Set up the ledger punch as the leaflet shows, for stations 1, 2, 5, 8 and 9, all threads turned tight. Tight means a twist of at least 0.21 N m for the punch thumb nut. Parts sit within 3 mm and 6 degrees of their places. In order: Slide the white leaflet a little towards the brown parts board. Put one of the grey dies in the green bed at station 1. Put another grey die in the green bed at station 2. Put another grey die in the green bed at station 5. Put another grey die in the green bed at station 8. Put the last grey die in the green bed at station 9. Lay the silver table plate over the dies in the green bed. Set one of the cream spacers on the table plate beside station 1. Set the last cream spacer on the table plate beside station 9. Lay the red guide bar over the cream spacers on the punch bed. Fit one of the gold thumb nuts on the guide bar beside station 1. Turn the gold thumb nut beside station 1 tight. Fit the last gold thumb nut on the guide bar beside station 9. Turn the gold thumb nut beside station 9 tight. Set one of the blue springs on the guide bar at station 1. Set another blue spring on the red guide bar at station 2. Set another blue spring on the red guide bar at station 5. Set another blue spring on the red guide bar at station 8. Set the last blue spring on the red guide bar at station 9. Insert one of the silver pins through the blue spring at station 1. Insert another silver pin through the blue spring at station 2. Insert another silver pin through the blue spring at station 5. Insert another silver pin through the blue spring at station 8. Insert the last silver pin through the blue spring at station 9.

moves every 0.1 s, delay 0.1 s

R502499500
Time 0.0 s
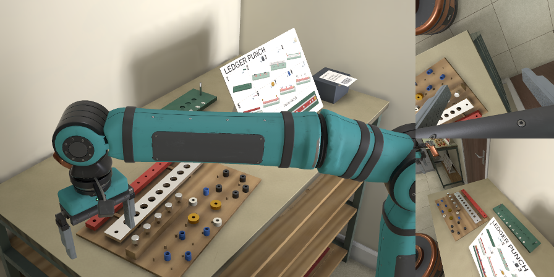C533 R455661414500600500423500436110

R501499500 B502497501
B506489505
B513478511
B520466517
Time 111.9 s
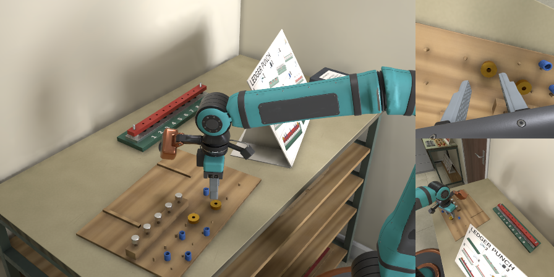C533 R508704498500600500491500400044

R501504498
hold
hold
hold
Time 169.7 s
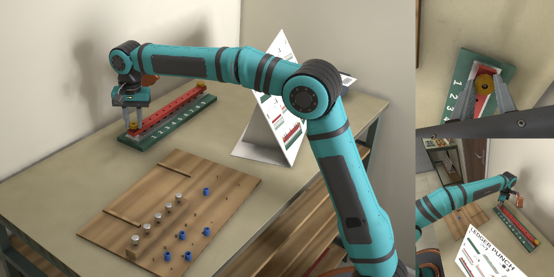C533 R445701576499600500401499514027

R501499500500567500500
R501499500500566500500
R501499500500566500500
R501499500500563500500
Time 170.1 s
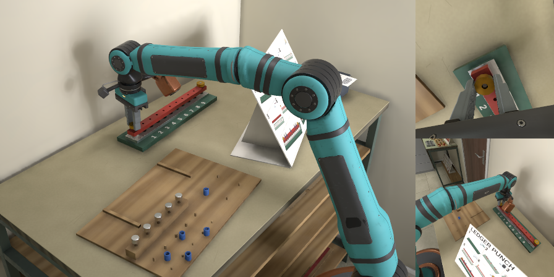C533 R445701576500600500442499581027

R501499500500545500500
hold
hold
hold
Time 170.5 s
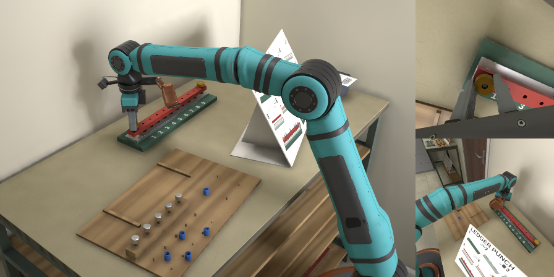C533 R445701576500600501497499600027

hold
R501499500500478500511
R501499500500456500500
R501499500500439500500
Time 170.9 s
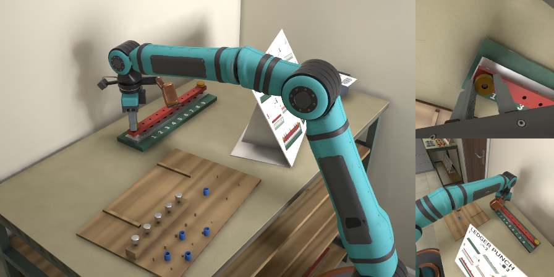C533 R445701576500600500485500599027

R501499500500436500500
R501499500500435500500
R501499500500435500500
R501498500500435500500
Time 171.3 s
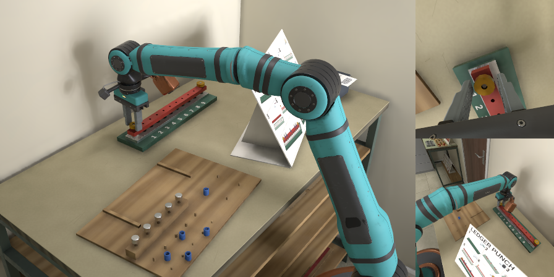C533 R445702576500600500420500560038

R501499500500435501500
R501498500500435501500
R501498500500435501500
R501498500501435501500
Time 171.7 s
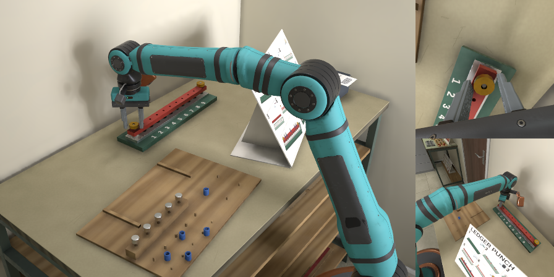C533 R445702576500600499401500486038

R501499500500435501500
R502499500500435501500
R502499500500435500500
R502499500500436500500
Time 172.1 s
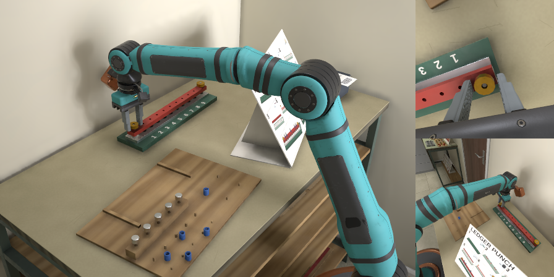C533 R445702576500600500440500420038

R501498499500436500500
R501498500500435501500
R501498500500435501500
R501499500499435500500
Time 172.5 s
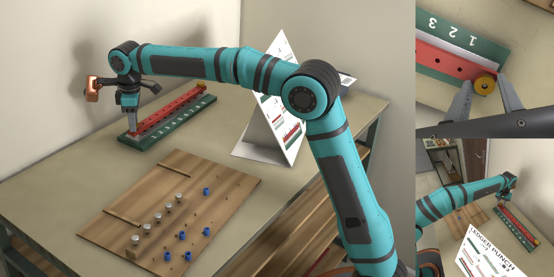C533 R445702576500600500514500401038

R501499500499439500500
R501499500499457500500
R501498500500482500462
R502498500500516500500
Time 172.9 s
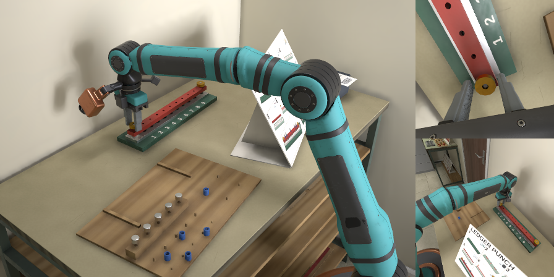C533 R445702576500600500571500430035

R501499500500542500500
R501499500500559500500
R501499500500565500500
R501499500500566500500
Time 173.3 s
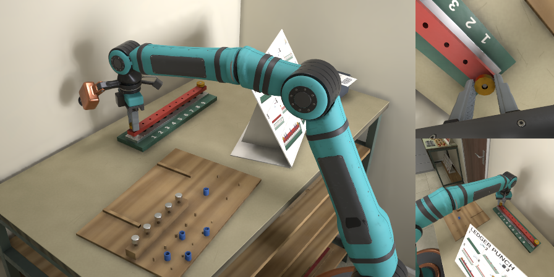C533 R445702576500600500531500405029

R501499500500565500500
R501499500500565500500
R501499500500565500500
R501499500500565500500
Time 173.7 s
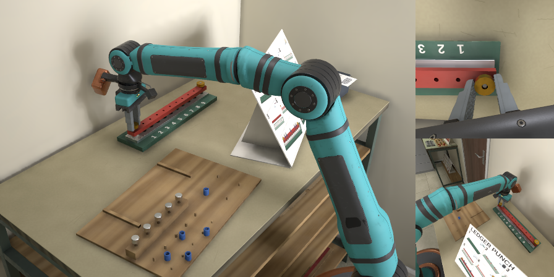C533 R445702576500600499455499411029

R501499500500565500500
R501499500500565500500
R501499500500565500500
R501499500500565500500
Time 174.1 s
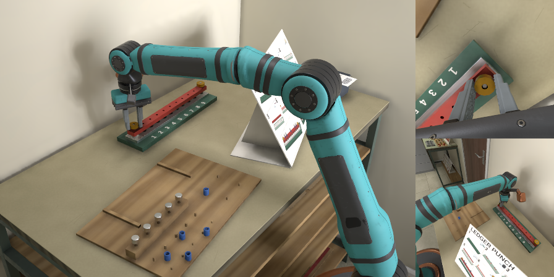C533 R445702576500600500405500469029

R501499500500565500500
R501499500500565500500
R501499500500565500500
R501499500500564500500
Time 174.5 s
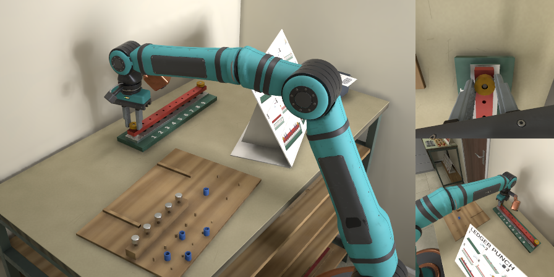C533 R445702576499600500411499546029

R501499500500564500500
R501499500500565500500
R501499500500562500500
R501499500500543500500
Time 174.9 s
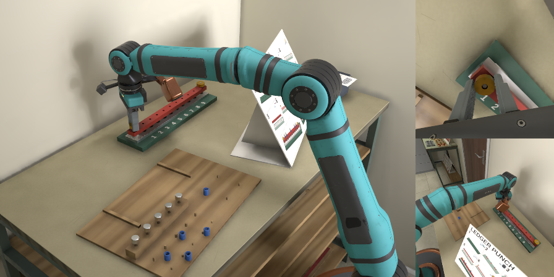C533 R445702576500600500469500595029

R501499500500522500500
hold
hold
hold
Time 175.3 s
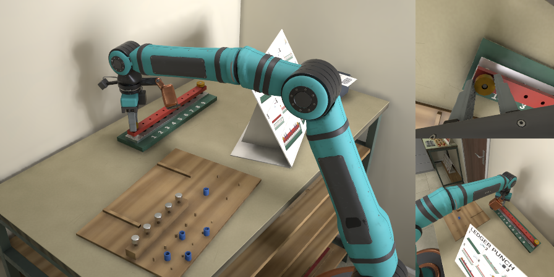C533 R445702576500600500497500600029

R501498500500478500510
R501498500500456500509
R501498500500439500500
R501499500500435500500
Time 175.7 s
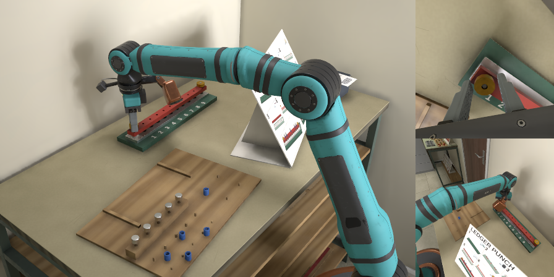C533 R445702576500600500467500595038

R501499500500435500500
R501499500500435500500
R501498500500435500500
R501498500500435501500
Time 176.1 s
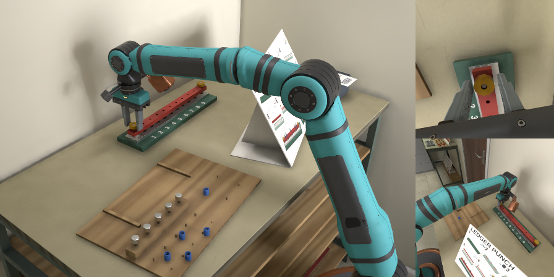C533 R445702576500600500410500544038

R501498500500435501500
R502498500500435501500
R502499500501435501500
R501499500500435501500
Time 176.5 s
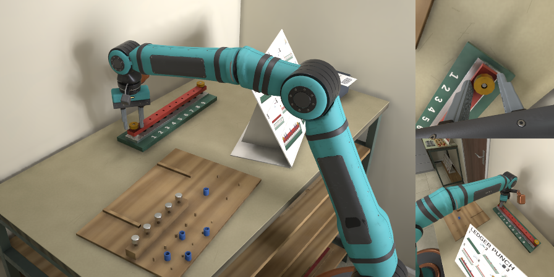C533 R445702576500600500406500467038

R501499499500436501500
R501498500500436500500
R501498500500435500500
R501498500500435500500
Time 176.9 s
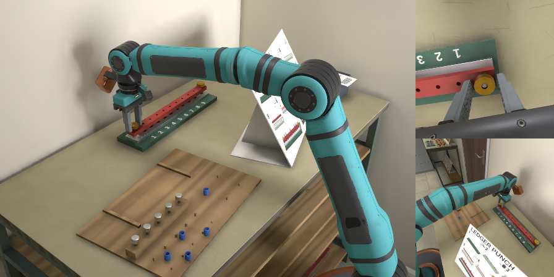C533 R445702576500600500456500410038

R501499500500435500500
R502499500500435501500
R502499500499435501500
R501499500499439500500
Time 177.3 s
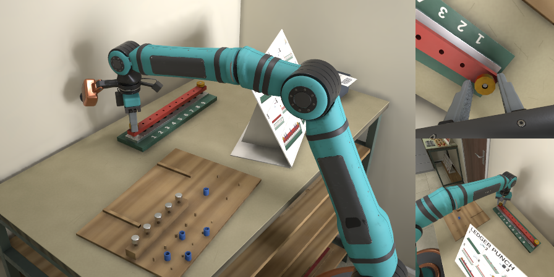C533 R445702576500600501533500406038

R501499500499457500500
R501499500500482500462
R501498500500516500500
R501498500500543500500
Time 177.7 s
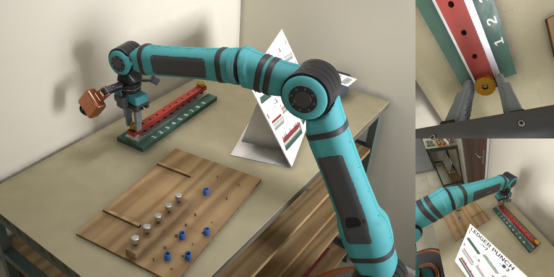C533 R445702576500600500571500430030

R501498500500559500500
R501498500500565500500
R501498500500566500500
R501498500500566500500
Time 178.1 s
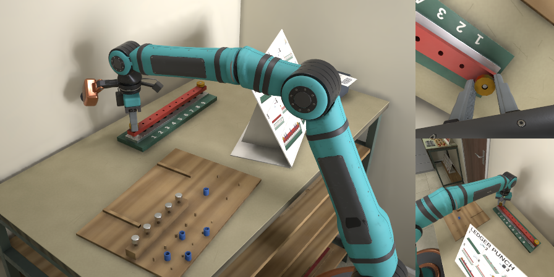C533 R445702576500600500512500401029

R501498500500565500500
R501498500500565500500
R501498500500565500500
R501498500501565500500
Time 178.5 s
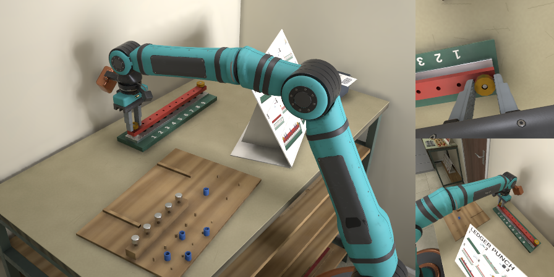C533 R445702576500600499438500422029

R501498500501565500500
R501498500500565500500
R501498500500565500500
R501498501500565500500
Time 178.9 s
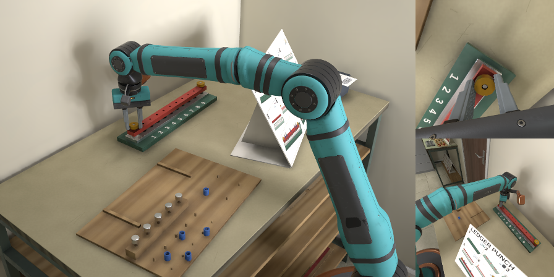C533 R445702576500600500401500489029

R501498501500565500500
R501498501500565500500
R501498500500565500500
R501498500500564500500
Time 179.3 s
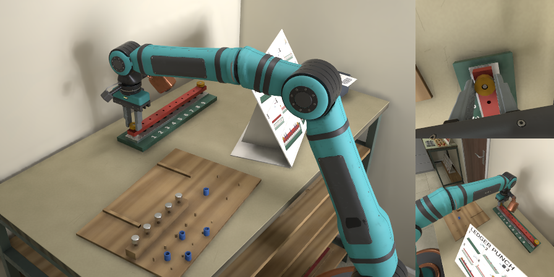C533 R445702576500600500422500562029

R501498500500564500500
R501498500500561500500
R501498500500543500500
R501498500500522500500
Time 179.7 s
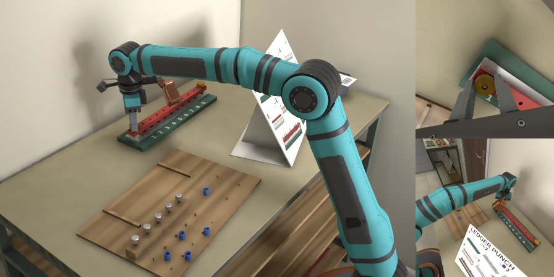C533 R445702576500600500486500599029

hold
R501498500500501500500
hold
R501498500500497500510
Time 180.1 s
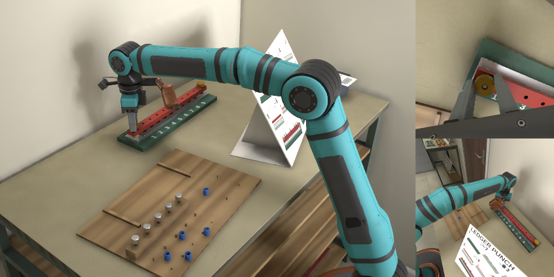C533 R445702576500600500497500600029

R501498500500478500509
R501498500500457500500
R501499500500441500500
R501499500500436500500
